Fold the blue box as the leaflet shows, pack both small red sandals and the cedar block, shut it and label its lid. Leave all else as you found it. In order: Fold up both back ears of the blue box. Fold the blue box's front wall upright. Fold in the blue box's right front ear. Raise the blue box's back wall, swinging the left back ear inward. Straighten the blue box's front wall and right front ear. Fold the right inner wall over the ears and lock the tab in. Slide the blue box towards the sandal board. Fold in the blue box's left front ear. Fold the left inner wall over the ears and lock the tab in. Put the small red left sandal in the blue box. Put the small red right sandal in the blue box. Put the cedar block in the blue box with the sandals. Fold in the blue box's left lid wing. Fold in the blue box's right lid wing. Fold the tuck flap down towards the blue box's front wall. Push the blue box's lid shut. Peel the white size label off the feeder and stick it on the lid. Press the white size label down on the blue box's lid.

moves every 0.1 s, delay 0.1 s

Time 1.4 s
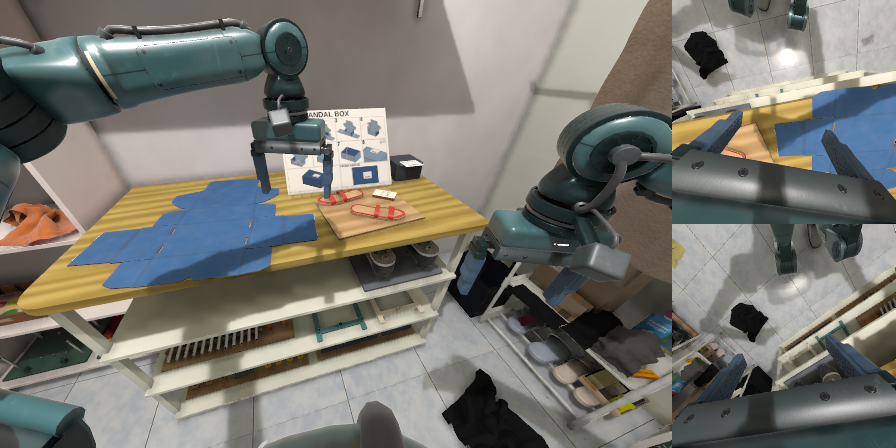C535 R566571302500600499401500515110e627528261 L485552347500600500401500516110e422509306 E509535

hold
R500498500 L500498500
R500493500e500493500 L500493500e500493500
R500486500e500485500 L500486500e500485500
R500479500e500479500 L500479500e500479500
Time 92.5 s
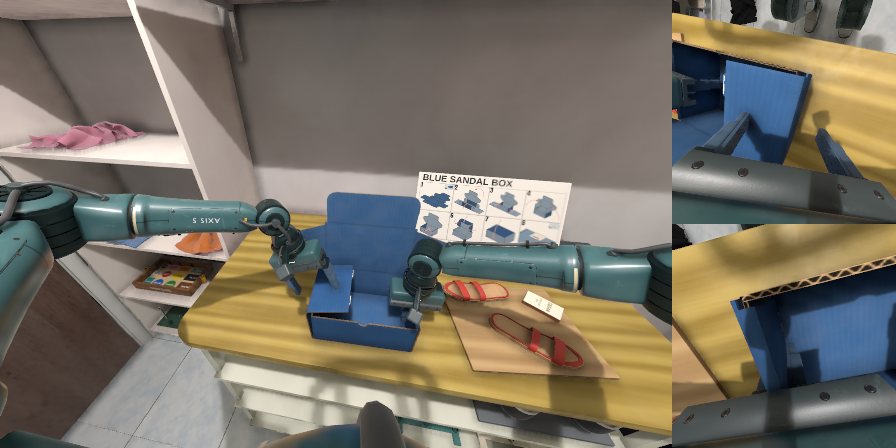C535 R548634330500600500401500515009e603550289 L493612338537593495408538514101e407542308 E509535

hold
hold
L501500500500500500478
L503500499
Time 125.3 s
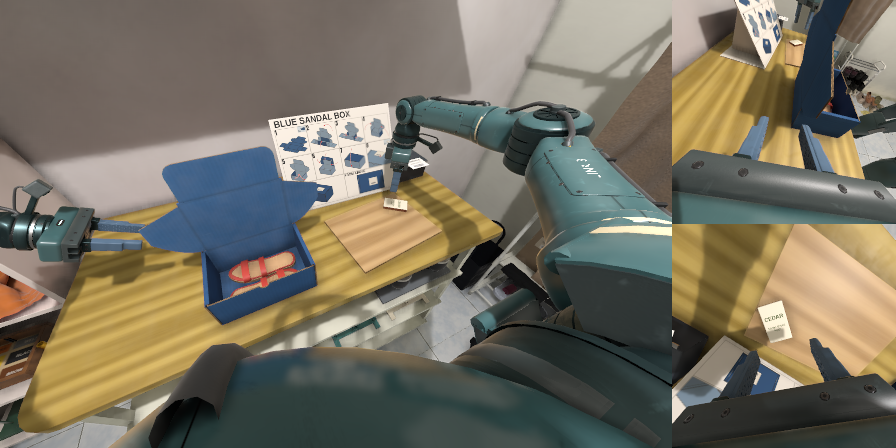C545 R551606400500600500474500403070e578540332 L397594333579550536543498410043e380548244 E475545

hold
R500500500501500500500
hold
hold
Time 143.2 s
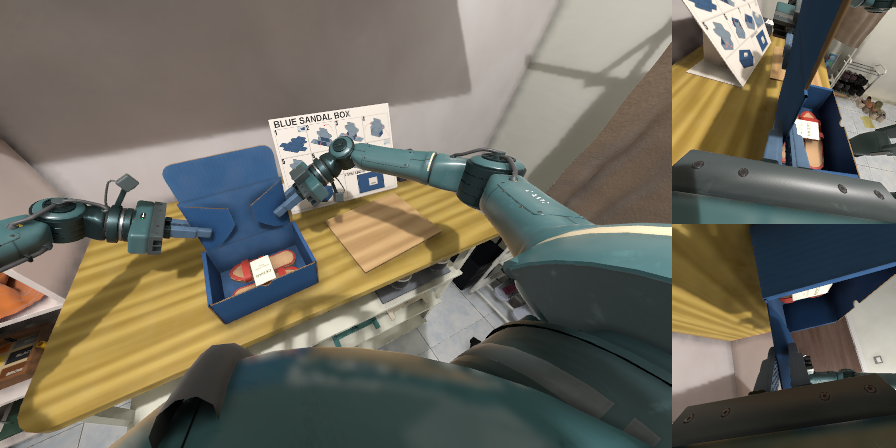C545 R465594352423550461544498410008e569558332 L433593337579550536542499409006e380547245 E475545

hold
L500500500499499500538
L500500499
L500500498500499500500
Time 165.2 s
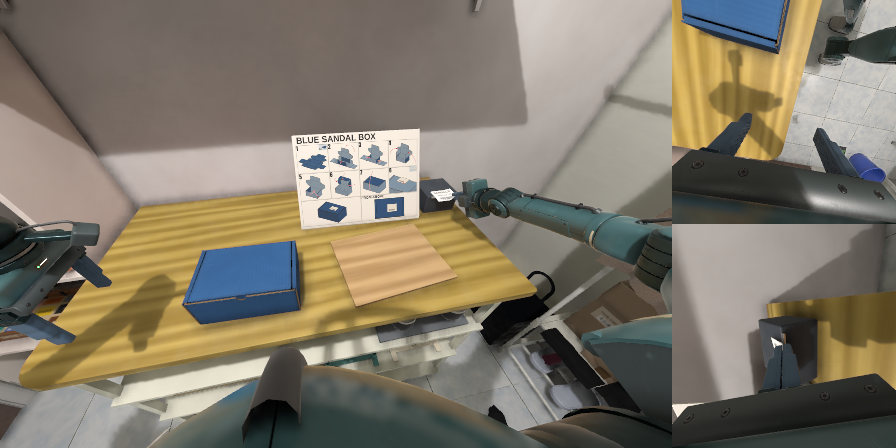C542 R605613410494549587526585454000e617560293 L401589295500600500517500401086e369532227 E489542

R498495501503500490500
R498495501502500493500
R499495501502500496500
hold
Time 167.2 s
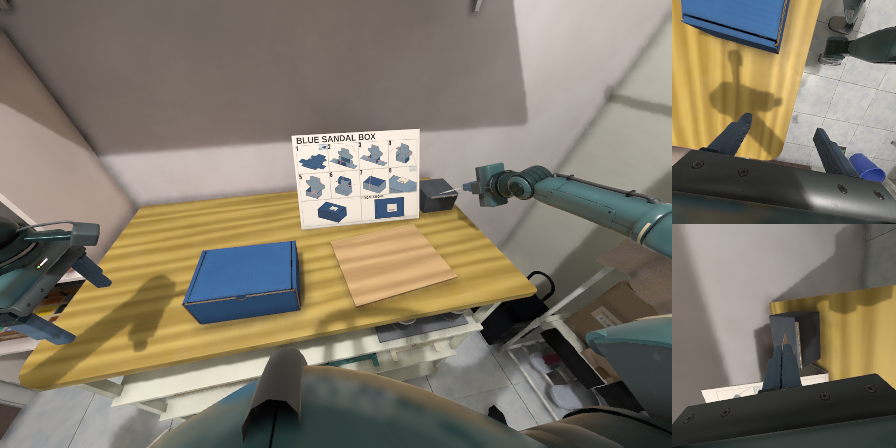C542 R606599402491558581519581444000e624551285 L401589295500600500517500401086e369532227 E489542

hold
hold
R499499492499500501500
R499498482499500502500
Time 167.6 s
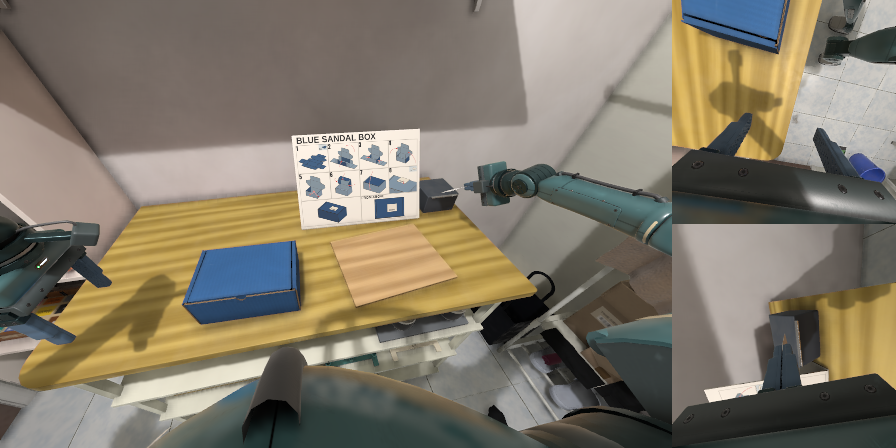C542 R606599401491558581519581444000e625551284 L401589295500600500517500401086e369532226 E489542

R499496466498501504500
R497495453497501506500
R489494448497501506500
R478494451497501504500
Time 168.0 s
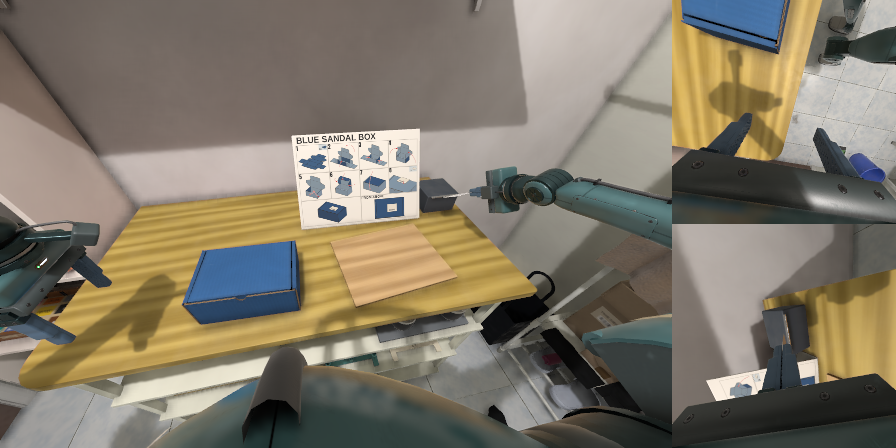C542 R605597386488560579513580441000e632545270 L401589295500600500517500401086e369532227 E489542

R464495459496501502500
R454496466
R448496469497500501500
R446496470497500501500
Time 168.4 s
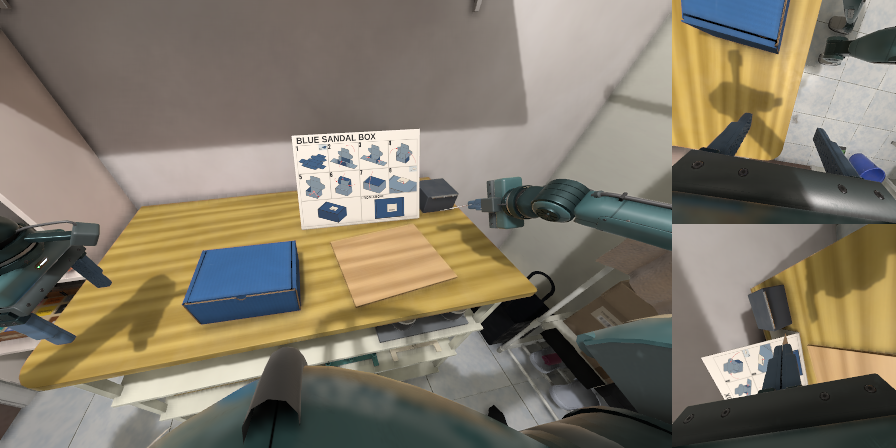C542 R590595369488563576510577438000e634542265 L401589295500600500517500401086e369532227 E489542

R445495471497501500500
R445496473
R444497476498500500500e490510529
R442499478498500500500
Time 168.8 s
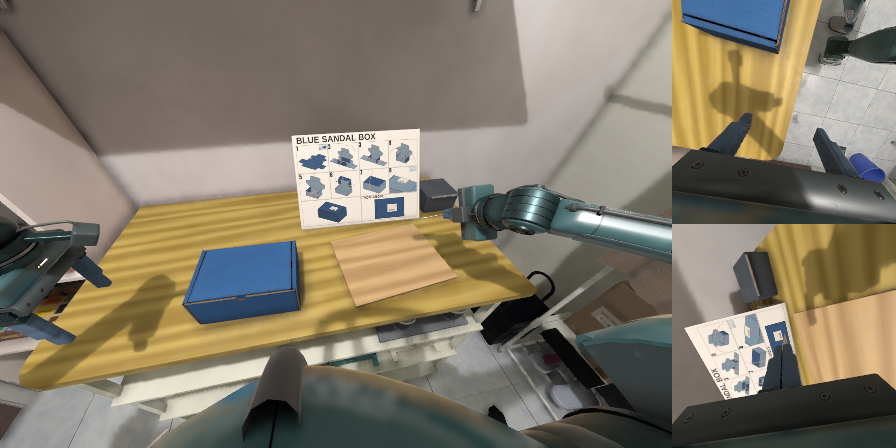C542 R567593357489566574510575435000e631546272 L401589295500600500517500401086e369532227 E489542

R440499483498500500500
R439502485
R440502487499500500500
R439502487499500500500e453519552
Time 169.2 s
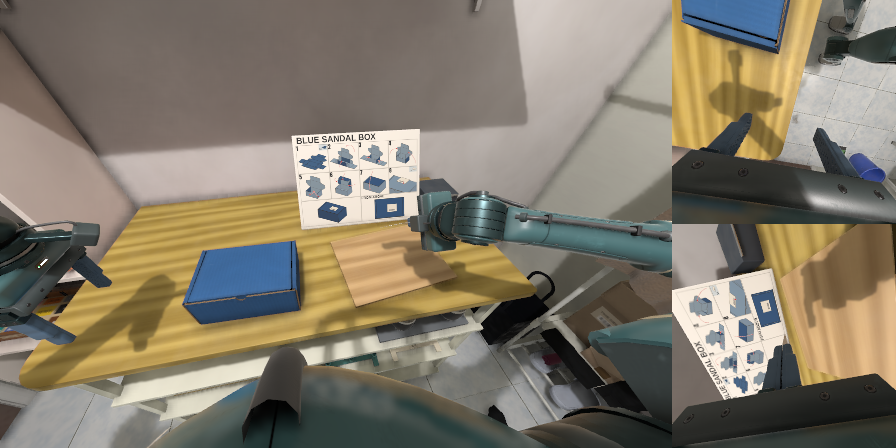C542 R543593350489568573510574433000e619554292 L401589295500600500517500401086e369532227 E489542

R439501487499500500500e447516549
R439501487499500500500e441515544
R439502487498500500500e437514538
R439502487
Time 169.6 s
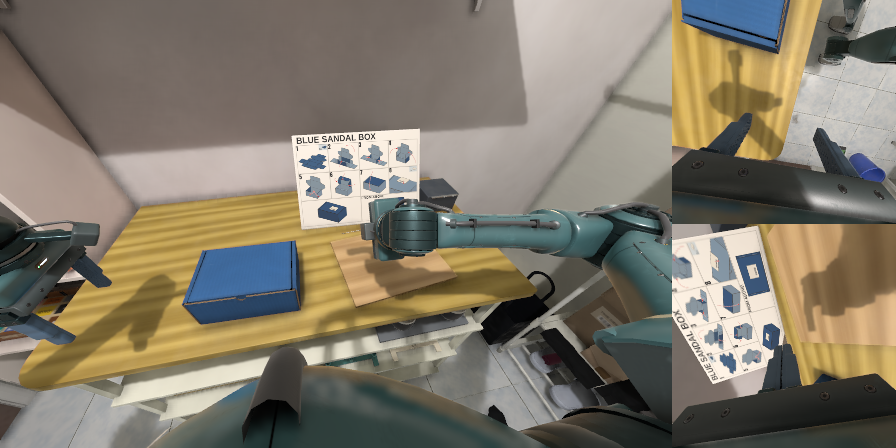C542 R518593344489569572510573432000e595560311 L401589295500600500517500401086e369532227 E489542

R438501487
R439501486499500500500
R439501486
R439502487499499500500
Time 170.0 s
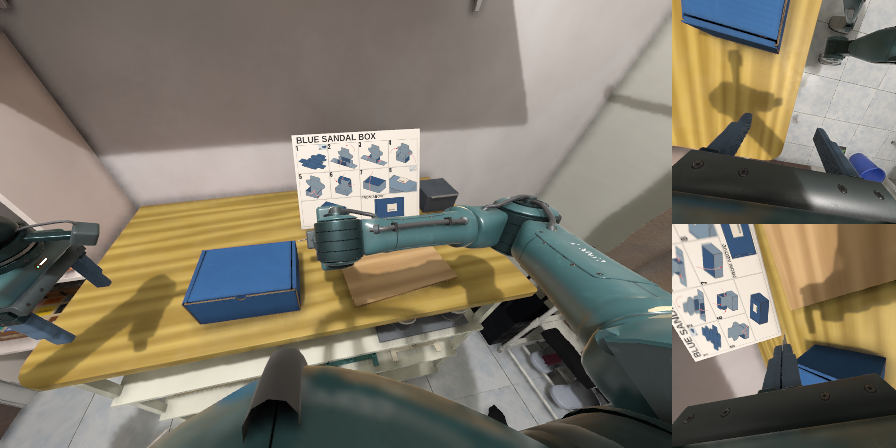C542 R492594339490570571510571431000e567565319 L401589295500600500517500401086e369532227 E489542

R441505488499499500500e439501500
R445509489
R455514490497500500500
R468518491494500500500
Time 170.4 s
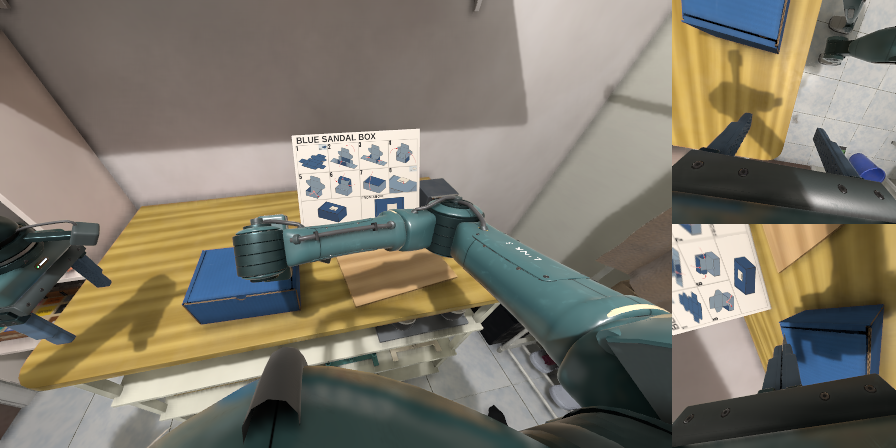C542 R469596334490571570511571430000e543566317 L401589295500600500517500401086e369532227 E489542

R484520492487499499500
R495520492482499498500
R500518493482499498500
R500516494484500498500
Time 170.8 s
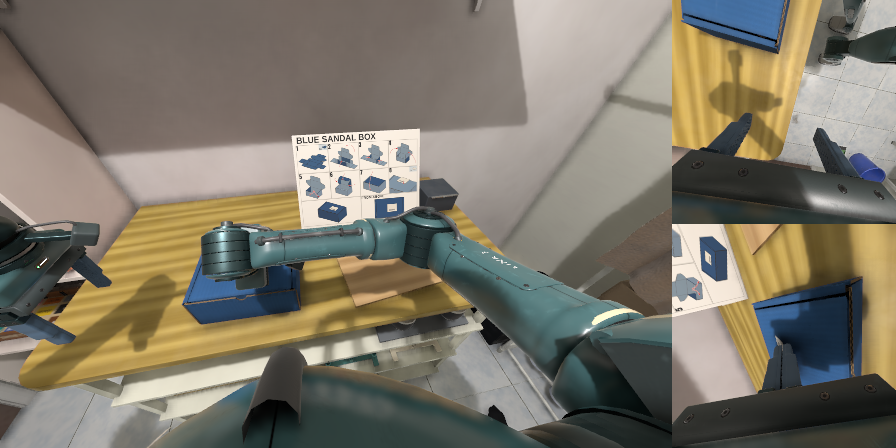C542 R463604331492583555512555418000e540570315 L401589295500600500517500401086e369532227 E489542

R501511496490500499500
R501506498495500499500
R501504498
hold
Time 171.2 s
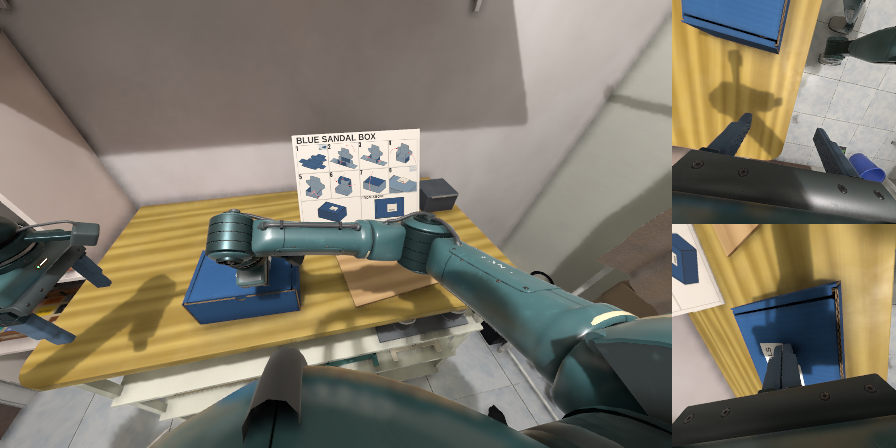C542 R463608330493589544513545412000e540571314 L401589295500600500517500401086e369532227 E489542

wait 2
R501503498
R501502498
R500500499
R500498499
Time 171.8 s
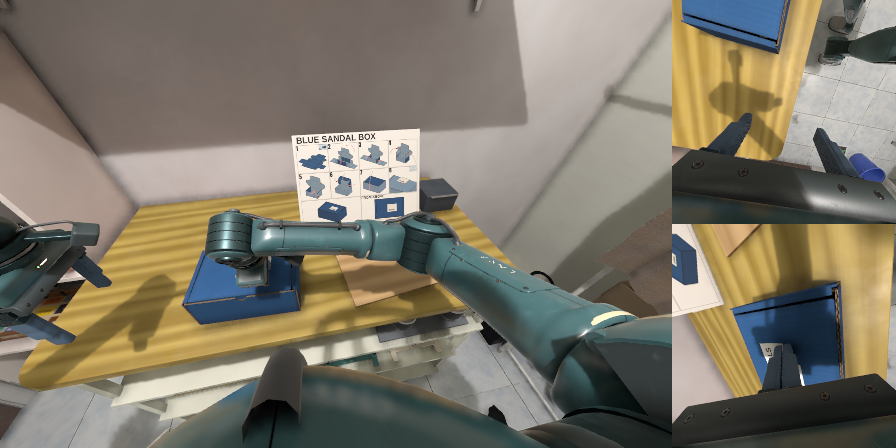C542 R463608330493589544513545411000e540571314 L401589295500600500517500401086e369532227 E489542

R500496498499500500512
R500491497499500500500
R500488496
R498491499
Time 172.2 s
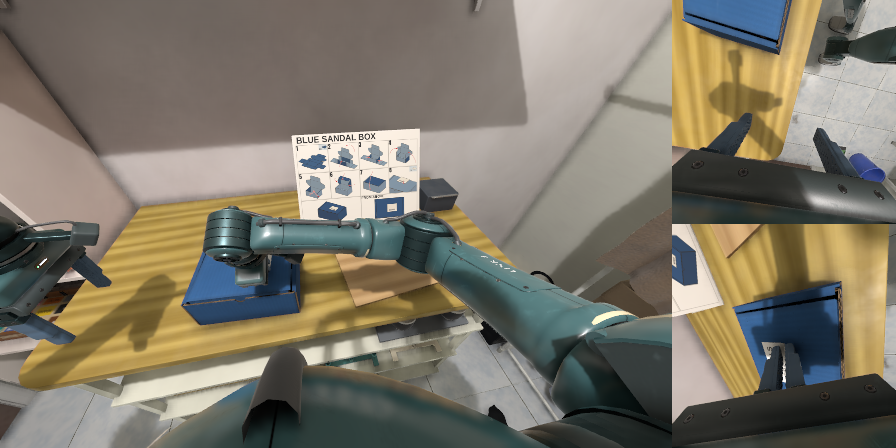C542 R463605329494590543513543411012e539570315 L401589295500600500517500401086e369532226 E489542

R496497504
R496506507
R497512506
R498513503
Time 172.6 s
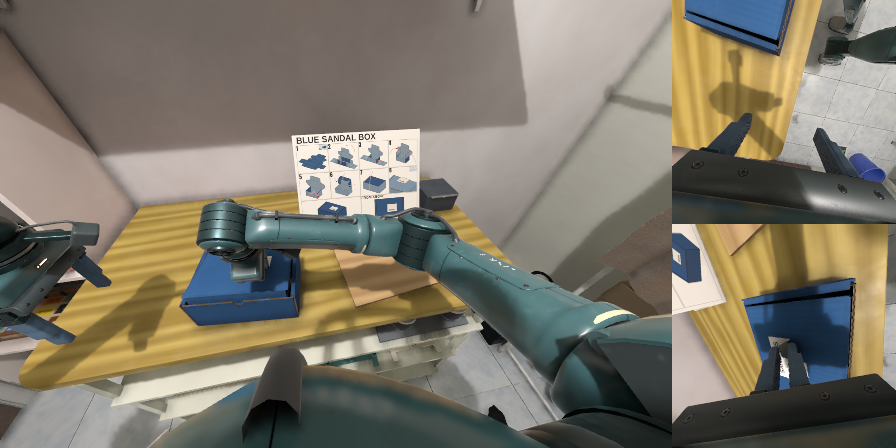C542 R461605330494590543513543411013e538570314 L401589295500600500517500401086e369532227 E489542

R499509502
hold
R499504501
R497501502
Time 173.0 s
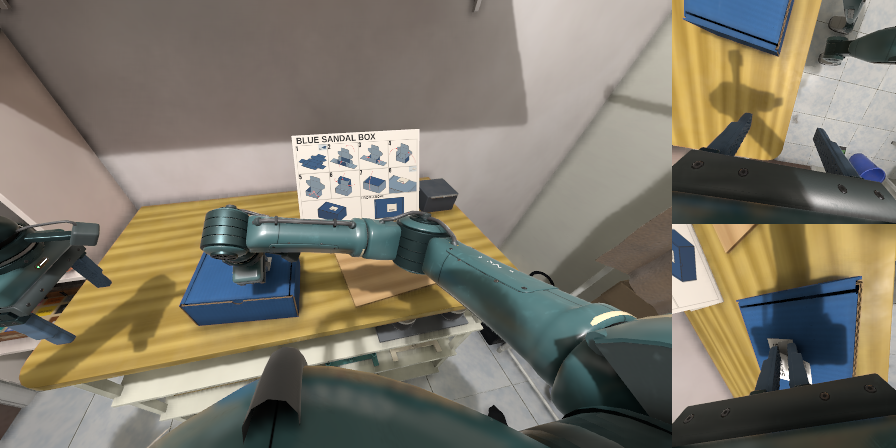C542 R461607331494590543513544411012e538570314 L401589295500600500517500401086e369532227 E489542

R494498504
R489495507
R486493508
R487498508
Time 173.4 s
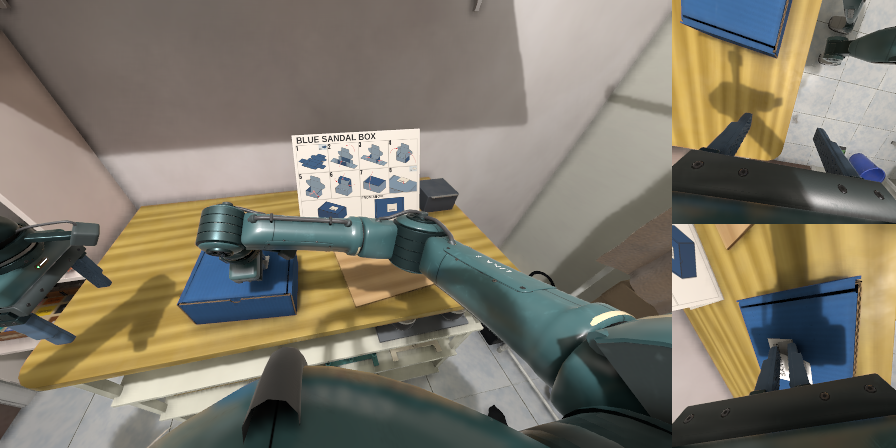C542 R458606333494590543513543411012e534568314 L401589295500600500517500401086e369532226 E489542

R490504506
R495508503
R498508501
hold
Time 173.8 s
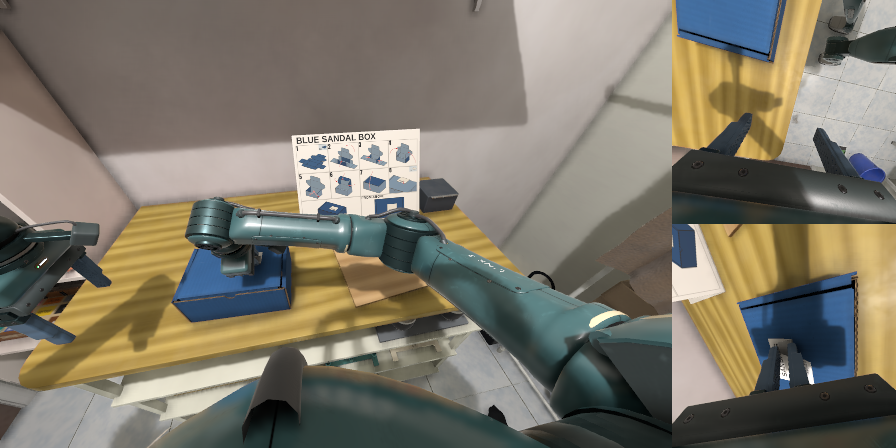C542 R454607335494590543513543411012e532568313 L401589295500600500517500401086e369532227 E489542

R499505500
R499505500500500500500
hold
hold
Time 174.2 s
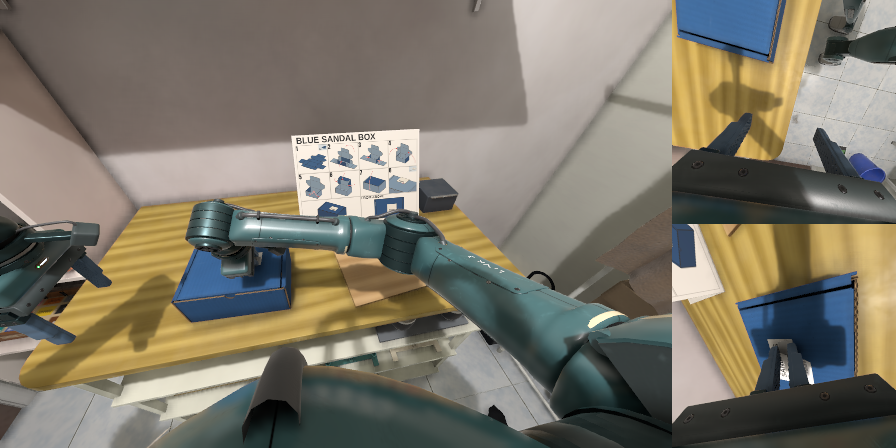C542 R454607335494590544513544411011e532568313 L401589295500600500517500401086e369532227 E489542

R500502500
R500498500
R500491500
R500482500
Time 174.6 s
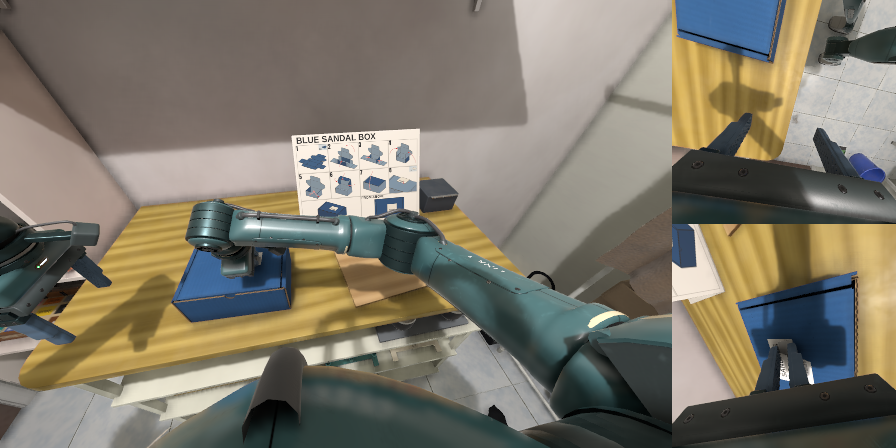C542 R455607334494590543513544411012e532568313 L401589295500600500517500401086e369532226 E489542

R500479500
R501481500
R500486500e500490503
R501491500
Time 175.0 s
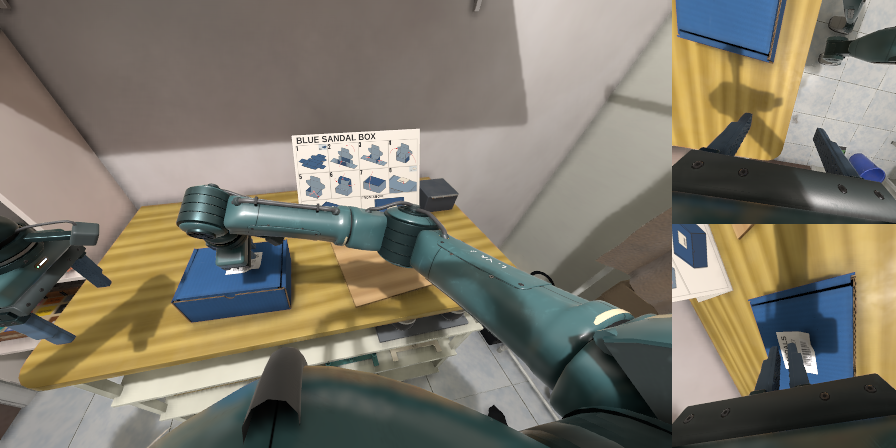C542 R455599334493590543513544411012e531564314 L401589295500600500517500401086e369532227 E489542

hold
R500499500
hold
hold
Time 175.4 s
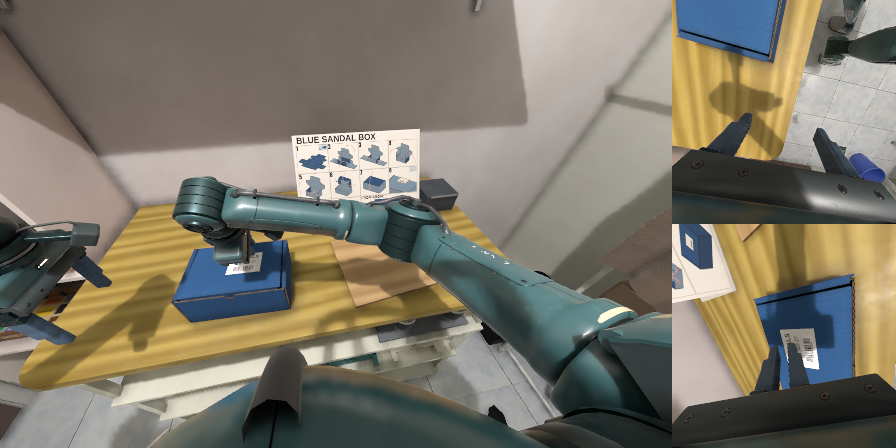C542 R455597335494590543513544411012e531563314 L401589295500600500517500401086e369532227 E489542

hold
R500506498
R500513497
R500519496
R501521497
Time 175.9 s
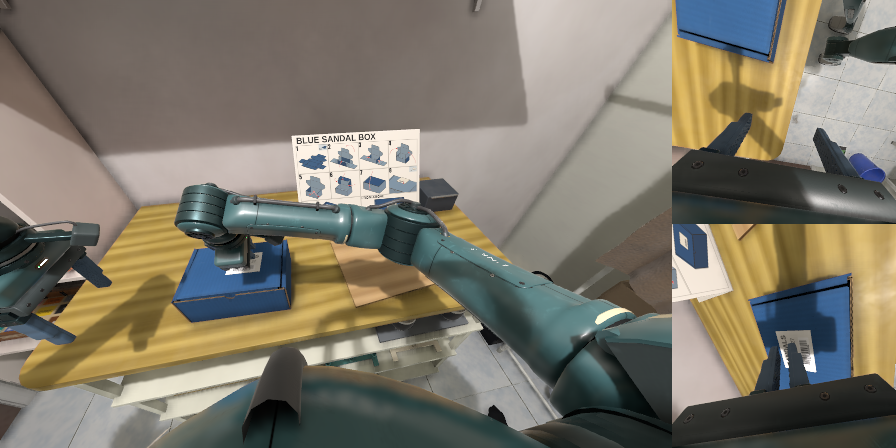C542 R455602334494590543513544411012e532565314 L401589295500600500517500401086e369532227 E489542

R501519498
R500514499
R500508500
hold
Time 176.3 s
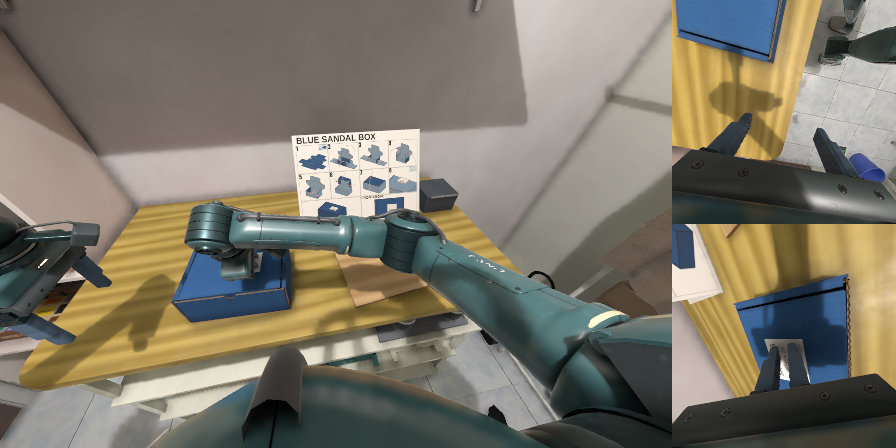C542 R455607333494590543513544411012e532568313 L401589295500600500517500401086e369532227 E489542

R499503500
R498501501
R495496502
R491492504
R487492506
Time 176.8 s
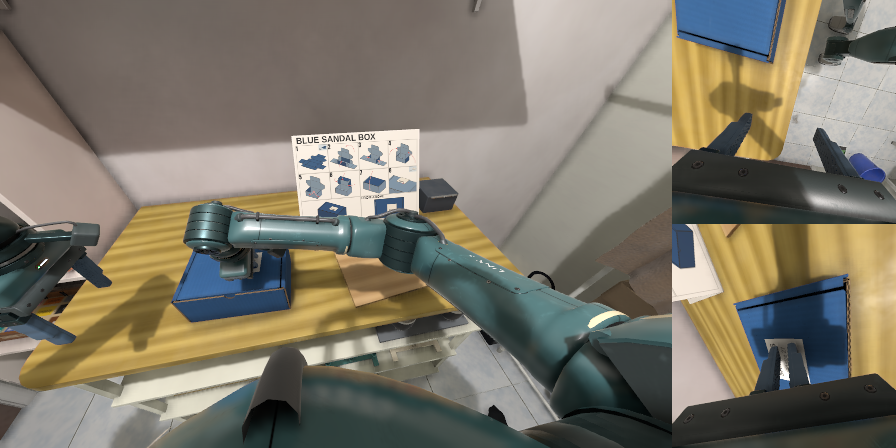C542 R454606333494590543513544411012e530567313 L401589295500600500517500401086e369532226 E489542

R484496508
R486502507
R490507505
R495509502
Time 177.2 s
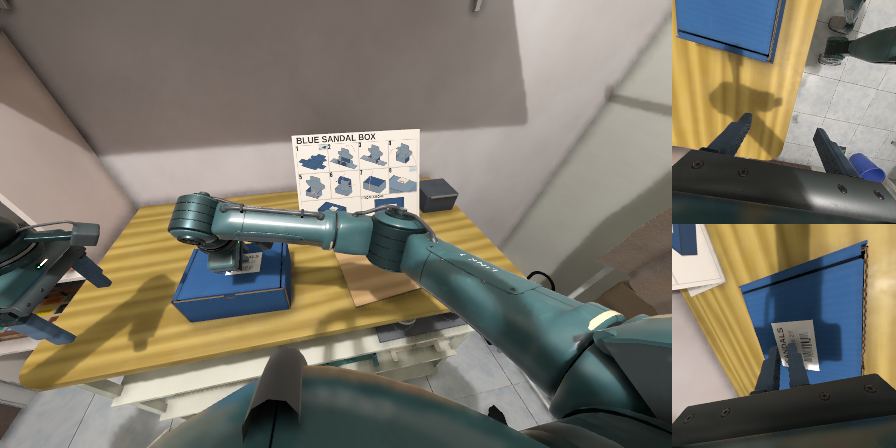C542 R448606336494590543513544411012e525566311 L401589295500600500517500401086e369532227 E489542

R498508500
R500505500
hold
hold
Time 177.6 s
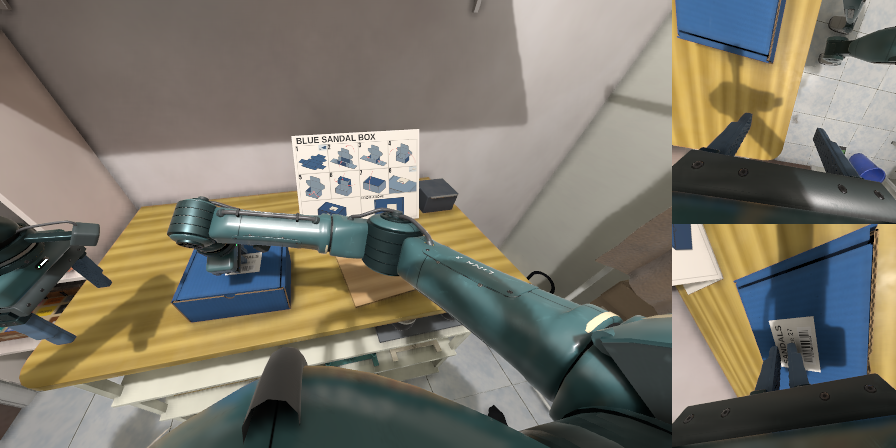C542 R447607337494590544513544411011e525566311 L401589295500600500517500401086e369532227 E489542

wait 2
R501501501
R502496501
R506486502501500500500
R512476503503500501500
R522470504507500501500
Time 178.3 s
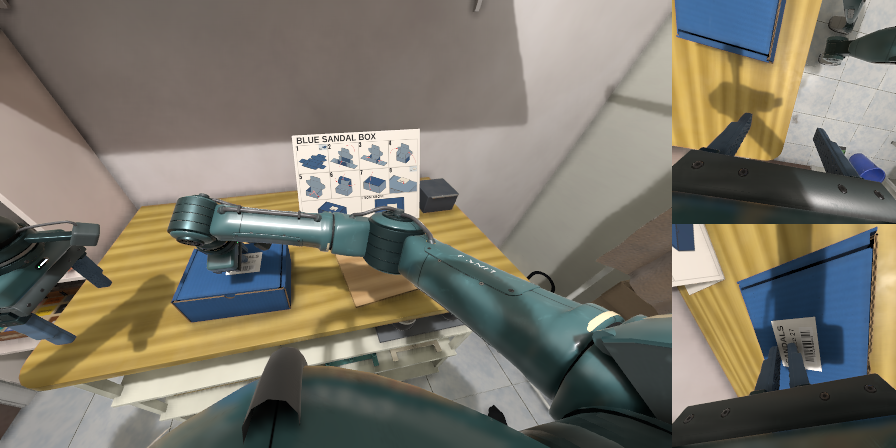C542 R449604337493589544513545412012e527564312 L401589295500600500517500401086e369532226 E489542

R531470507510501501528
R539472508513501502500
R543475507514500502500e542492514
R547480505514500502500
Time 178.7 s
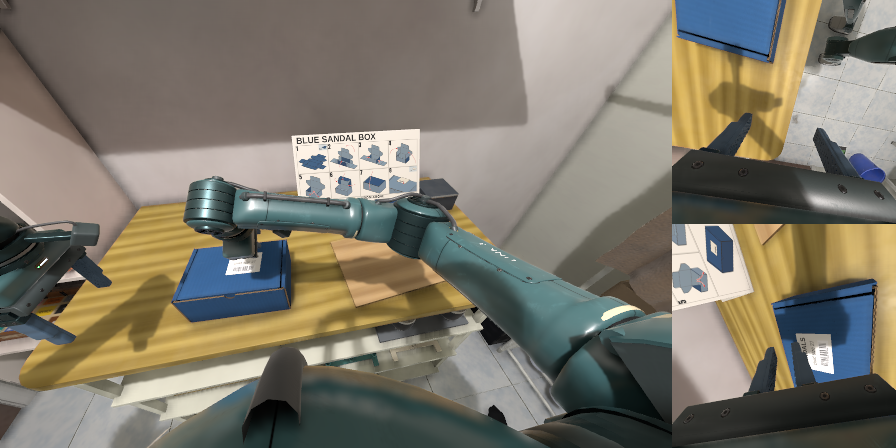C542 R462592340491581558511558419031e542562318 L401589295500600500517500401086e369532226 E489542

R549484504514500501540
R548487504514500501540
R545488503513500501500
R534491502510501501500
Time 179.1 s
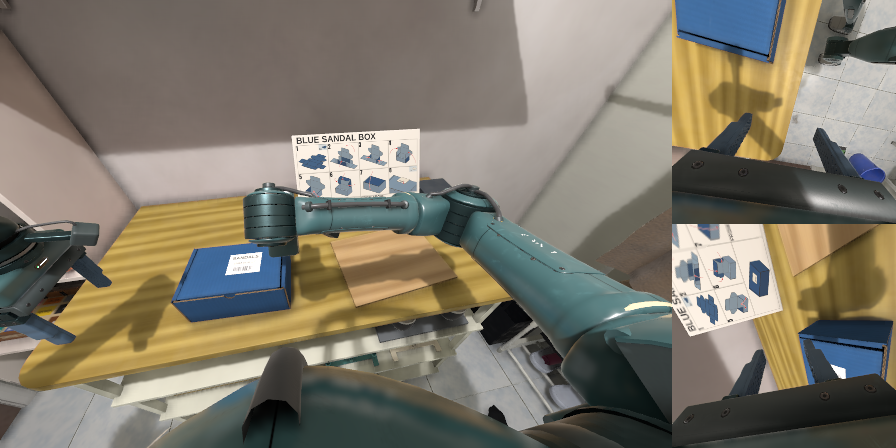C542 R482585341489568573510574433062e562560320 L401589295500600500517500401086e369532226 E489542

R522495501506501501500
R510498501503500500500
hold
hold
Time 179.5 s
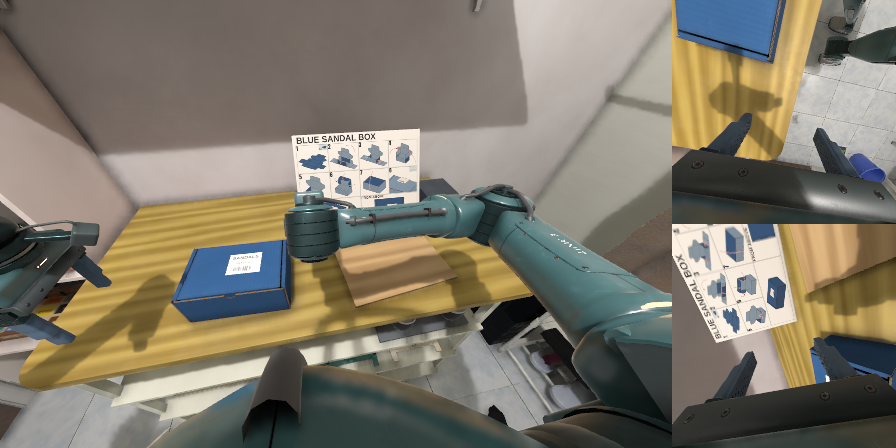C542 R490583342488561578509579439080e568560320 L401589295500600500517500401086e369532227 E489542

R500500500
hold
hold
hold
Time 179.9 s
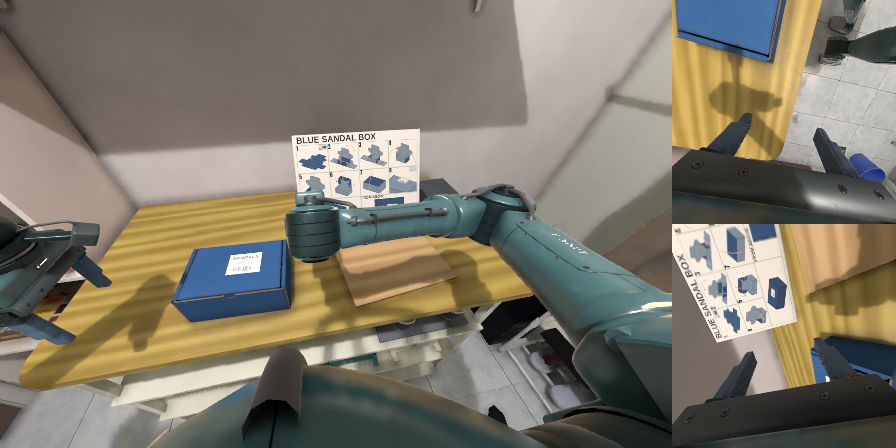C542 R490583342489562578509579439080e568560320 L401589295500600500517500401086e369532227 E489542

hold
hold
hold
hold
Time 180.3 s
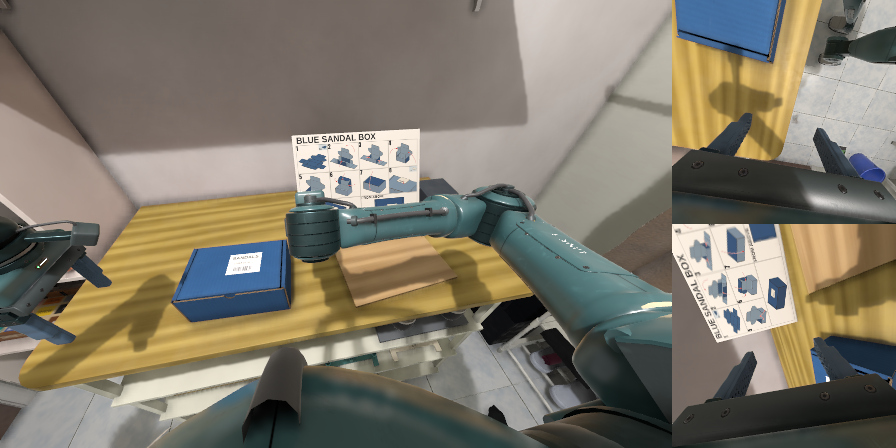C542 R490583342489562578509579439080e568560320 L401589295500600500517500401086e369532227 E489542

done
